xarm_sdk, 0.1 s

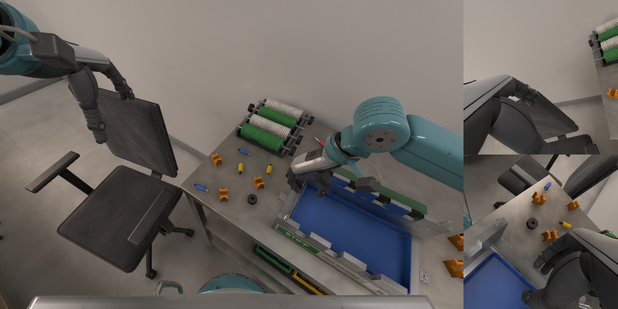R 353 -194 950, -20 -29 -94, 48 80 -35, 36, tips 15 21 124, 21 72 125, 4 73 126. L 402 212 1154, 0 0 -100, -100 0 0, 96, tips 15 12 123, 21 -106 124, 4 -106 125. Base. Head 0 52. Camera 143 2 1359, 62 0 -78, 0 -100 0
right.set_servo_cartesian([352.8, -194.1, 949.7, -159.5, -1.2, 148.8])
right.set_gripper_position(321)
right.move_thumb(15.1, 21.3, 124.3)
right.move_index(21.1, 72.4, 125.4)
right.move_middle(4.1, 72.7, 125.5)
left.set_servo_cartesian([401.5, 211.9, 1154.3, 180.0, -0.1, -90.0])
left.set_gripper_position(850)
left.move_thumb(15.2, 12.0, 123.1)
left.move_index(21.2, -105.7, 124.2)
left.move_middle(4.1, -106.2, 125.3)
base.move(0.0, 0.0, 0.0)
head.move(-0.1, 51.6)

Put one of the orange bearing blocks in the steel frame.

right.set_servo_cartesian([352.5, -195.7, 949.2, -159.6, -1.2, 148.8])
right.set_gripper_position(323)
right.move_thumb(15.2, 21.0, 124.3)
right.move_middle(4.2, 72.8, 125.5)
left.set_servo_cartesian([400.8, 209.7, 1155.0, 180.0, 0.0, -90.0])
base.move(-7.2, -15.6, -3.0)
